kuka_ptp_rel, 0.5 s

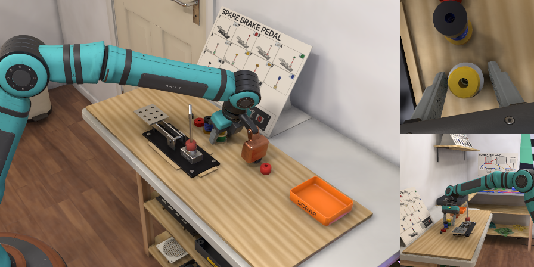R joints 47 22 86 22 84 60, 640 -501 27, 15 39 -91, 93 -36 0, 53. Camera -416 -1116 887, 69 45 -57, 54 -84 -1

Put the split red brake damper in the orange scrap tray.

PTP_REL {A1 0.19, A2 -1.57, A3 -5.78, A4 -0.14, A5 6.86, A6 2.63}
